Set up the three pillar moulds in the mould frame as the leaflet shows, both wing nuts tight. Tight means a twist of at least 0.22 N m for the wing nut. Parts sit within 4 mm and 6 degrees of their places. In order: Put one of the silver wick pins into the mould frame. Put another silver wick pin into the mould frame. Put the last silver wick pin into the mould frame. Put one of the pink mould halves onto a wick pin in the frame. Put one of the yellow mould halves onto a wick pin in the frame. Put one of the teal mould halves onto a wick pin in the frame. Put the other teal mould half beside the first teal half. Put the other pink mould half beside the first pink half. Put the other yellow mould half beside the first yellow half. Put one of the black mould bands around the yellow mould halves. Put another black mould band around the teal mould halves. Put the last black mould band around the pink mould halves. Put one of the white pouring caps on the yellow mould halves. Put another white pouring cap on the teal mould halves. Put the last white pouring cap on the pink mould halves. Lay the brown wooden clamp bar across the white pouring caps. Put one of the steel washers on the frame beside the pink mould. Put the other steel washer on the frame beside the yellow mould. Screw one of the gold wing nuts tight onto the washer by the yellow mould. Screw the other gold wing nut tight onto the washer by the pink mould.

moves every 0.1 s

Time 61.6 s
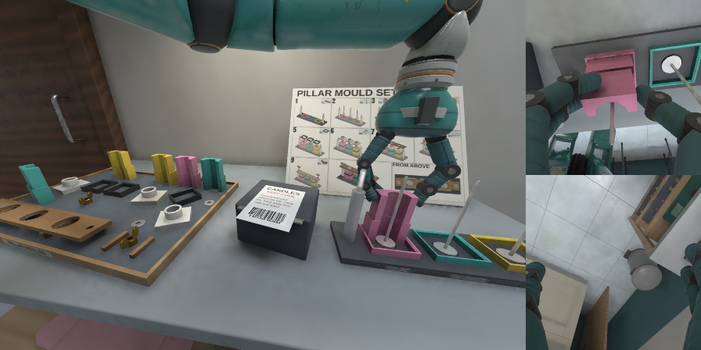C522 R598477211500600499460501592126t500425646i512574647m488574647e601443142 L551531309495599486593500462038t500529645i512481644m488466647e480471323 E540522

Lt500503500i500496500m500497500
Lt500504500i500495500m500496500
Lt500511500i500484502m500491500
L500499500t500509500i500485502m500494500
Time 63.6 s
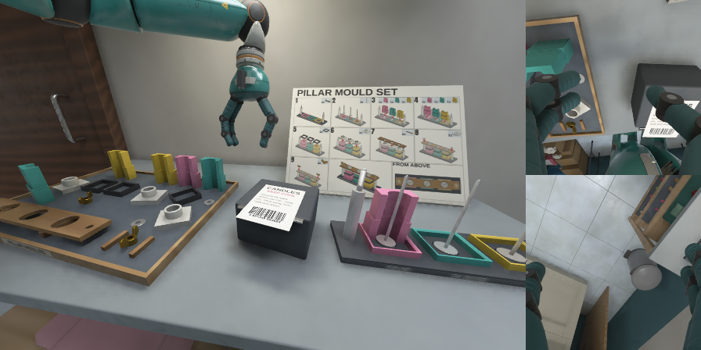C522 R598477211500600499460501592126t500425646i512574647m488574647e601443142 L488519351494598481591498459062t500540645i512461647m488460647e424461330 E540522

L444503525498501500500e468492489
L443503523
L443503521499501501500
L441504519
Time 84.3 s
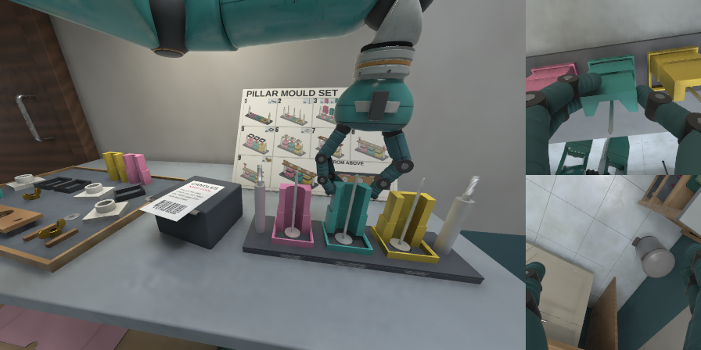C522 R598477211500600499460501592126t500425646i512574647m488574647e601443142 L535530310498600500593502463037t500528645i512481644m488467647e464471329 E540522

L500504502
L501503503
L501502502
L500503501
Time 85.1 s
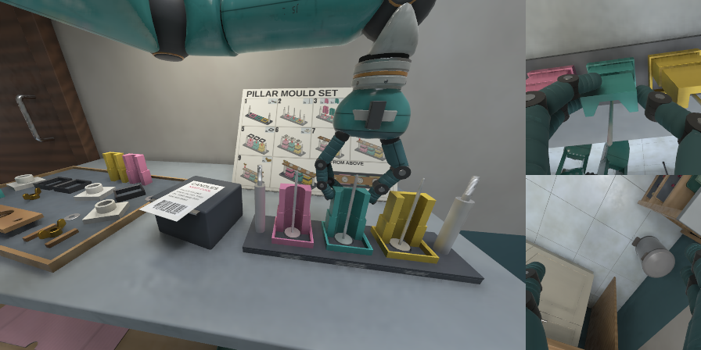C522 R598477211500600499460501592126t500425646i512574647m488574647e601443142 L535532311498600500593502463037t500528645i512481644m488467647e464473329 E540522

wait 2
Lt500495499m500509499
L500500500t500501500m500501500
Lt500502500i500498500m500498500
L500500500t500502500i500497500m500497500
Lt500503500i500495500m500496500
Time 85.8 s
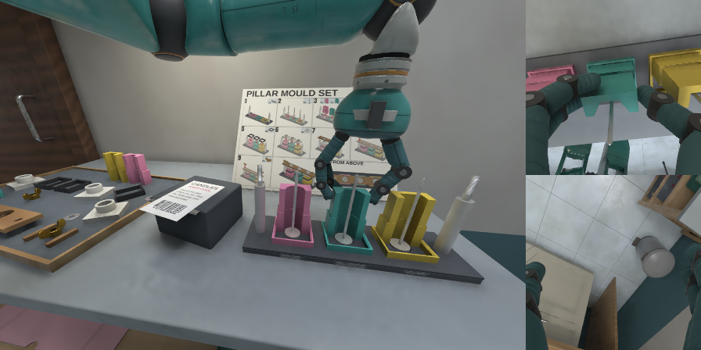C522 R598477211500600499460501592126t500425646i512574647m488574647e601443142 L535532311498600500593502463041t500530645i512480644m488465647e464473329 E540522

Lt500508500i500487501m500493500
L500499500t500509501i500484502
L500497500i500486502m500498500
L500489500i500491501
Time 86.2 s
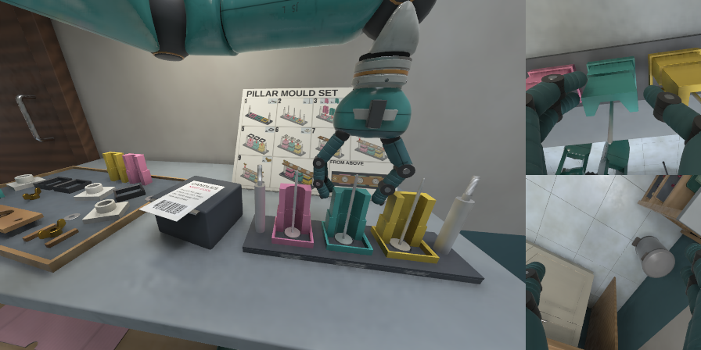C522 R598477211500600499460501592126t500425646i512574647m488574647e601443142 L535531311498600500593502463059t500539646i512466646m488459647e464472329 E540522

L500480500
L501468500
L500461500
L500465500
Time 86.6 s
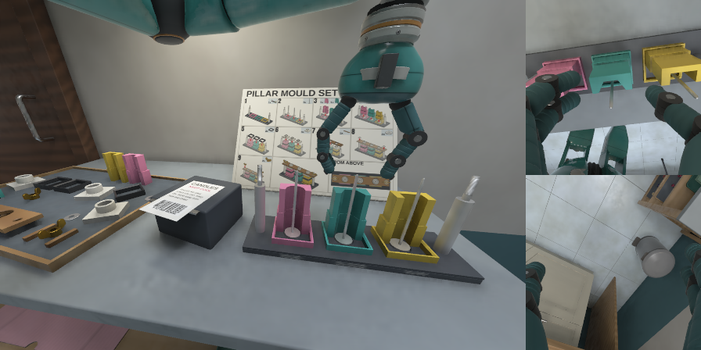C522 R598477211500600499460501592126t500425646i512574647m488574647e601443142 L535518311498600501593502463062t500540646i512462646m488460647e464466329 E540522

L500475500
L500487500
hold
hold
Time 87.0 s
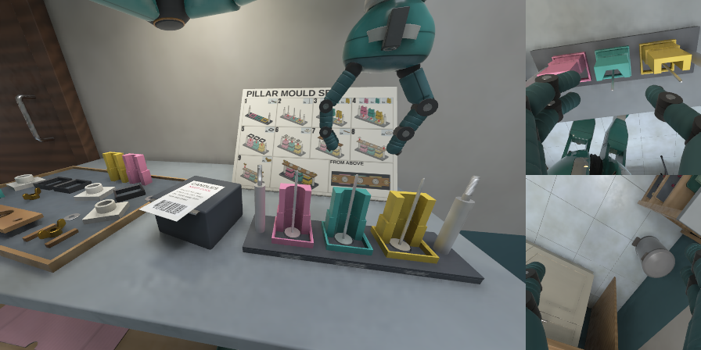C522 R598477211500600499460501592126t500425646i512574647m488574647e601443142 L535511310498600500593502463062t500540646i512462646m488460647e464462329 E540522

hold
B498503505
B494509517
B489517533
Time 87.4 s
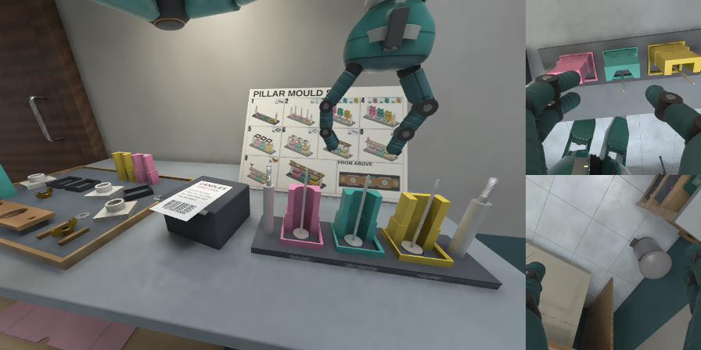C522 R599477211499600499460500592126t500425646i512574647m488574647e601443140 L535512310497600501593503463062t500540646i512462646m488460647e466462329 E540522

B485522545
B483524548
B486521541
B491513526
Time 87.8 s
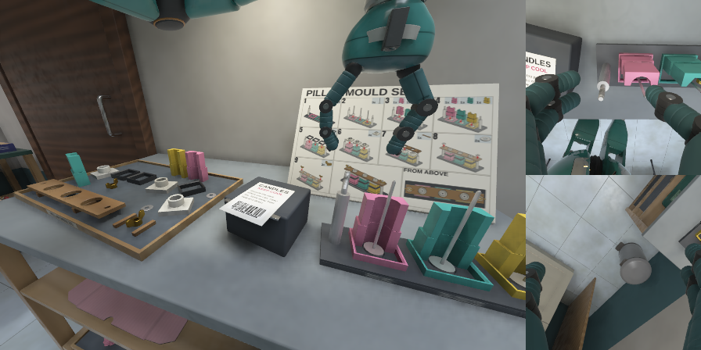C522 R598477211500600499460501592126t500425646i512574647m488574647e602443140 L535511311498600500593502463062t500540646i512462646m488460647e467463329 E540522

B497505510
hold
L503500500
hold
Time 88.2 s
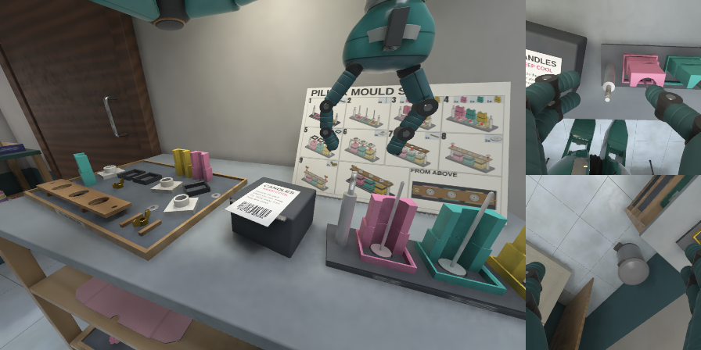C522 R598477211500600499460501592126t500425646i512574647m488574647e601443142 L535511311498600500593502463062t500540646i512462646m488460647e464462329 E540522

hold
hold
hold
L494499505
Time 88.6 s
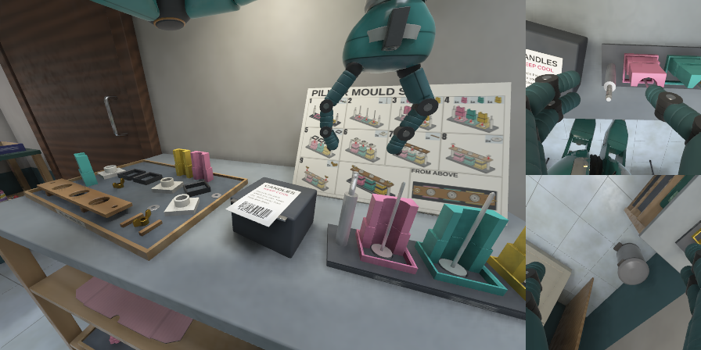C522 R598477211500600499460501592126t500425646i512574647m488574647e601443142 L535511311498600500593502463062t500540646i512462646m488460647e464462329 E540522

L485498510
L469499514500501500500
L454502516
L444504518500501500500
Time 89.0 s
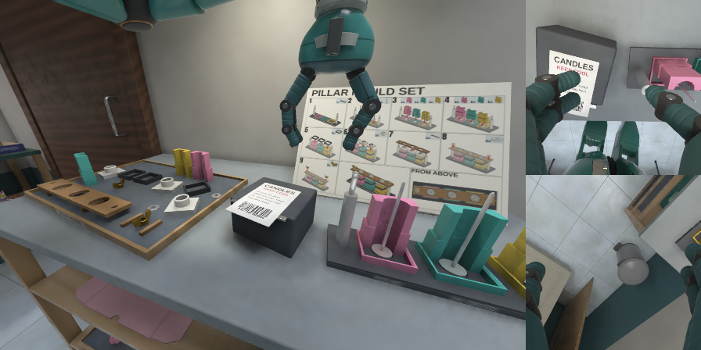C522 R598477211500600499460501592126t500425646i512574647m488574647e601443142 L519512317498600501592502462062t500540646i512462646m488460647e451462331 E540522

L441504519500502500500
L439504520
L439504520499501500500
L439504519499502500500
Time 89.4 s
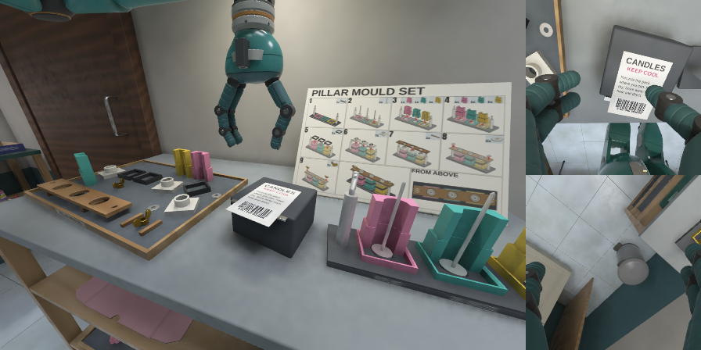C522 R598477211500600499460500592126t500425646i512574647m488574647e601443142 L492514327499600500591501460062t500540646i512462646m488460647e422460329 E540522

L439504519500502500500
L439504520
L439504520500501500500
L439505520500502500500
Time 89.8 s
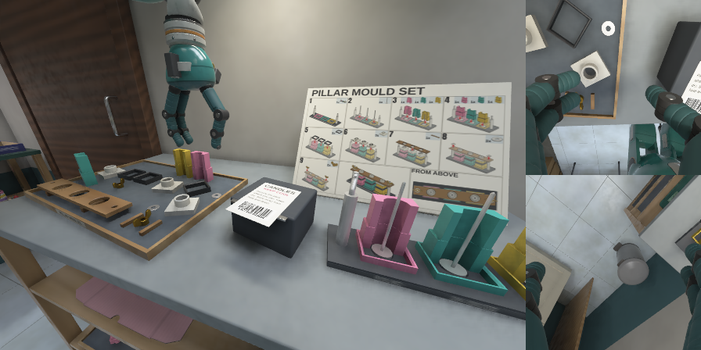C522 R598477211500600499460500592126t500425646i512574647m488574647e601443142 L466516336499600500590500457062t500540646i512462646m488460647e397452316 E540522

L439505519
L439505520500502501500
L439504520
L439504519500502500500e484484471
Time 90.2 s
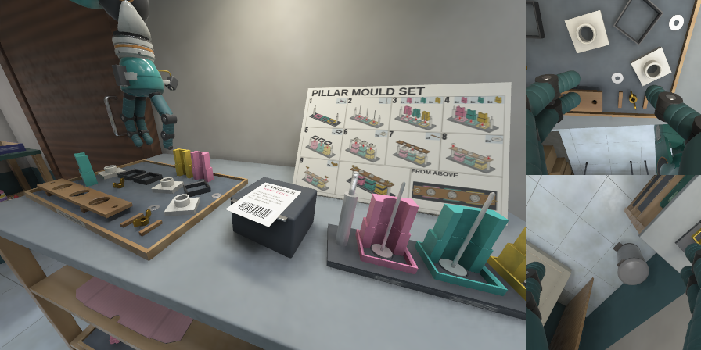C522 R598477211500600499460501592126t500425646i512574647m488574647e601443142 L439518345499600500589501455062t500540646i512462646m488460647e385441300 E540522

L439505520e487489475
L439505520501502500500e491492481
L438505519
L438504519
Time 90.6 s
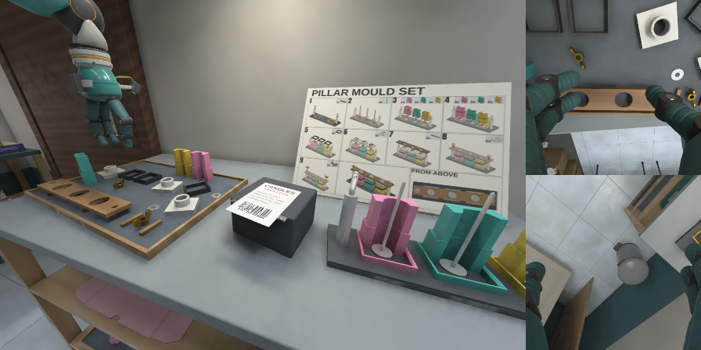C522 R598477211500600499460501592126t500425646i512574647m488574647e601443142 L412520354500600500588500453062t500540646i512462646m488460647e380437291 E540522

L439506519500502501500
L440506520
L440506520500502500500
L444506517
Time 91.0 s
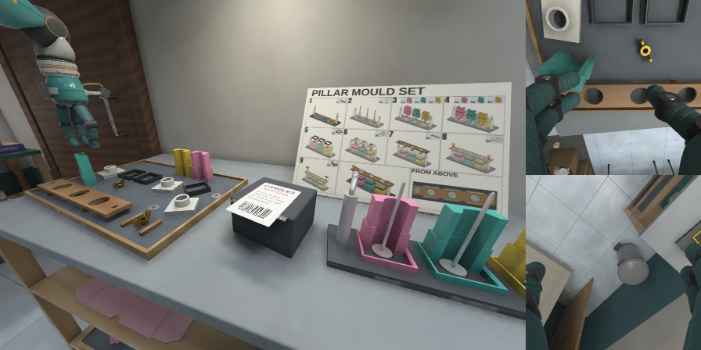C522 R598477211500600499460501592126t500425646i512574647m488574647e601443142 L385523363501600499587499451062t500540646i512462646m488460647e380438292 E540522

L452506514501502501500
L468506510
L484506506
L494504502
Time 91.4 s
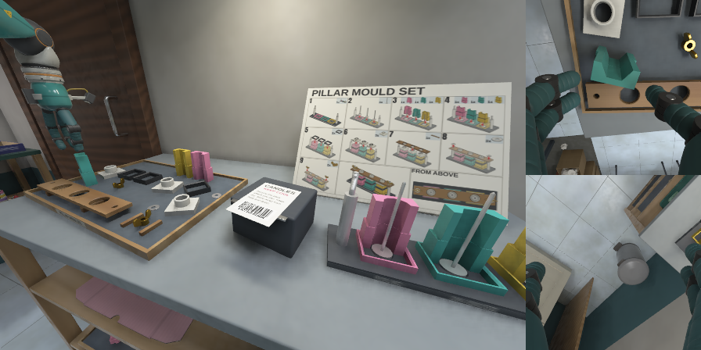C522 R598477211500600499460501592126t500425646i512574647m488574647e601443142 L374525367500600500587500450062t500540646i512462646m488460647e381442297 E540522

L498502500
hold
L500500500
L501501500
L502507500
